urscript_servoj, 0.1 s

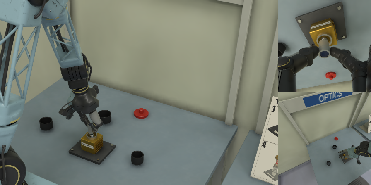R joints 25 15 31 138 -33 19 -35, 537 20 127, 22 -3 -97, 33 94 5, 19, tips 0 -23 175, 30 103 173, 0 19 178, -30 101 174. Torso joints 511. Base. Camera -512 -730 1063, 75 39 -53, 47 -88 2
servoj([0.4326, 0.2586, 0.5454, 2.4071, -0.5735, 0.3366, -0.6134])
rq_move(224)
set_thumb([0.000, -0.023, 0.175])
set_index([0.030, 0.103, 0.173])
set_middle([0.000, 0.019, 0.178])
set_ring([-0.030, 0.101, 0.174])
set_torso([0.511])
set_base([0.000, 0.000, 0.0000])

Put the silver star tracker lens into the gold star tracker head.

servoj([0.4226, 0.2632, 0.5372, 2.4054, -0.5826, 0.3361, -0.6027])
rq_move(248)
set_thumb([0.000, -0.016, 0.173])
set_index([0.030, 0.109, 0.169])
set_middle([0.000, 0.007, 0.173])
set_base([0.000, 0.000, -0.0003])
